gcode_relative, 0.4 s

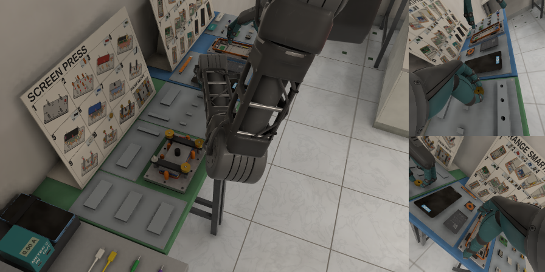R 158 -339 91, 0 0 -100, 100 0 0, 96, tips 15 -12 123, 21 106 124, 4 106 125, -13 107 122. L 237 -106 19, 0 0 -100, -33 94 0, 17, tips 15 -31 124, 24 -64 125, 6 -62 125, -10 -40 61. Base. Camera 83 781 801, 13 -67 -73, -98 -21 2

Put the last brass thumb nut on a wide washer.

T2 G91 G1 X8.3 Y25.2 Z17.9 A0.0 B0.0 C10.4 S2.5
T2 M100 (ring) 0.0 -0.5 -1.6
